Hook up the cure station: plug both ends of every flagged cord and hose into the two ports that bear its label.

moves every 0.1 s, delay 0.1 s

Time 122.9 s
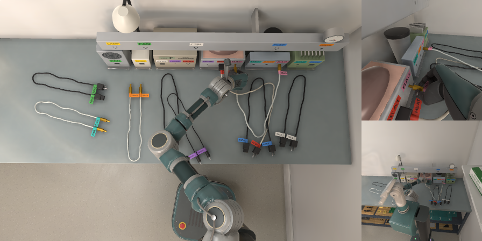C582 R566811346497581559599509493003t519533624i516559625m507545562r490542556l478542551e487763256

hold
R501499499
hold
hold
R501498499498500500500
R502498500497500500500
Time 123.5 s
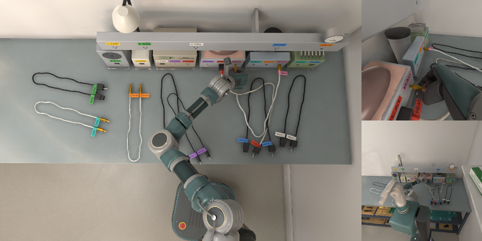C582 R565811346497581558599509493003t519534624i516559625m507545562r490543556l478542551e487763256

hold
hold
R500499499
hold
hold
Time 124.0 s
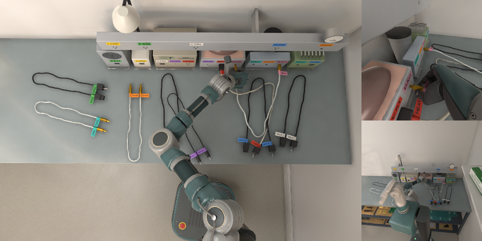C582 R566811347497583556599508493003t519533624i516558625m507545562r490543556l478542551e488762257

R501499500498499500500
R501499501
R500499502
R500499502499500500500t503517494i503484494
R500499503t503520493i503481493
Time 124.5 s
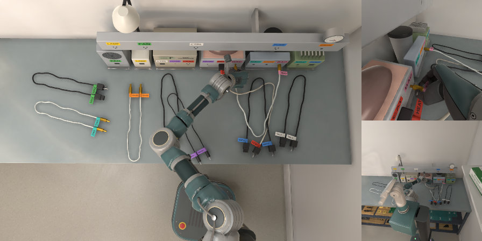C582 R566811347496584554599508494003t519534624i516559625m507545562r490543556l478542551e489762258

R499499504t503523491i504478491
R499500504t504526489i505475488
R500500504t504528487i506471486
Rt503529487i506470485
hold
